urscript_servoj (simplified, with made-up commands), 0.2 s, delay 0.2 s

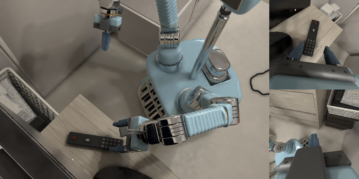R joints -65 7 -39 72 5 81 -29, 448 -58 883, 32 49 -81, 81 -59 -4, 0. L joints 42 10 57 53 -12 83 -24, 526 309 919, 62 -32 -72, -44 -90 3, 70. Torso joints 141. Camera 550 504 1710, -16 -38 -91, -94 35 1
right: servoj([-1.1413, 0.1214, -0.6738, 1.2554, 0.0917, 1.4074, -0.4996])
right: rq_move(255)
left: servoj([0.7384, 0.1664, 0.9868, 0.9269, -0.2061, 1.4490, -0.4154])
left: rq_move(65)
set_torso([0.141])

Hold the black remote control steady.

right: servoj([-1.1249, 0.1203, -0.6510, 1.2711, 0.1530, 1.3517, -0.6097])
right: rq_move(254)
left: servoj([0.6309, 0.2681, 0.9880, 0.8976, -0.2787, 1.3292, -0.4319])
